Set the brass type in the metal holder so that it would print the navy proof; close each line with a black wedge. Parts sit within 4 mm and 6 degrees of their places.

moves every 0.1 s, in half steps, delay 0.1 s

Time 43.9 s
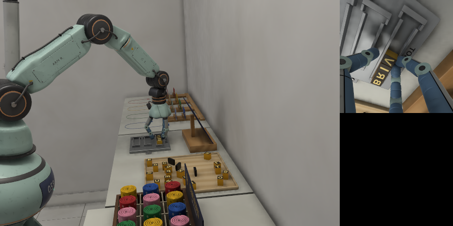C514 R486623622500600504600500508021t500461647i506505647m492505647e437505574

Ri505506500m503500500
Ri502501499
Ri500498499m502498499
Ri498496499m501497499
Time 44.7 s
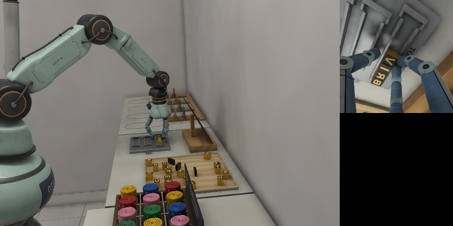C514 R487623622499600504600500508021t500461647i508504647m493502646e438505574

R503480496m498497500
R504474476m499499500
R506474450m501503500
R510484418498500500500m502504500
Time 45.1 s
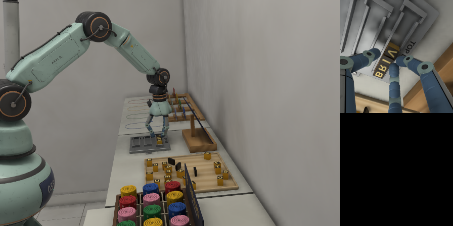C514 R488619617499600504600500508021t500461647i507504647m492501646e437501570

R512494393t500501500
R512498380m501501500
R513500376498500500500
R513500374
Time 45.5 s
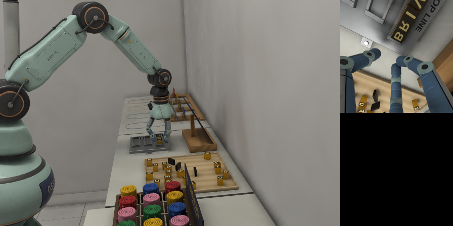C514 R491618592500600503600500508021t500462647i507504647m492504647e438494558

R513500376
R513500376496500499500
R513500376
R512500378
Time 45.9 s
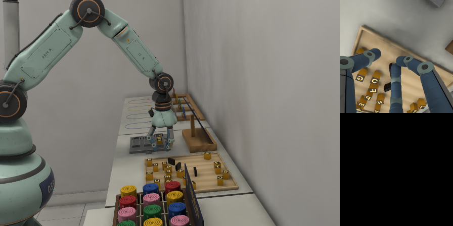C514 R494618562500600502600500508021t500462647i507504647m492504647e439490545

R513502376
R513500376496502499500
R513500376
R512504382
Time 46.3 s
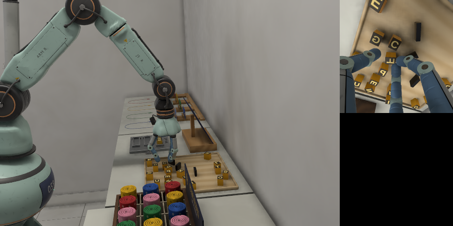C514 R496618538500600501600500507021t500462647i507504647m492504647e440488533

R511508396498500502500
R508508428
R505508460
R500506486
